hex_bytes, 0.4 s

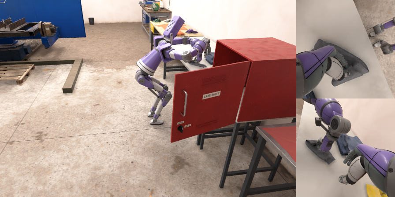R 644 748 2284, 5 100 8, 52 -9 85, 42, tips 15 18 125, 21 75 125, 4 75 126, -12 76 122. L 585 895 2523, -27 64 72, -22 -77 60, 3, tips 16 -39 123, 21 -57 125, 4 -57 124, -13 -54 122. Base. Camera 1742, 0 50 87, 100 0 0

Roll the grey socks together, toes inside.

8008008008008008009078008008008008008008008008008008008007F07627D070B8527CBFFF800800800800800800800800800800800800800800800
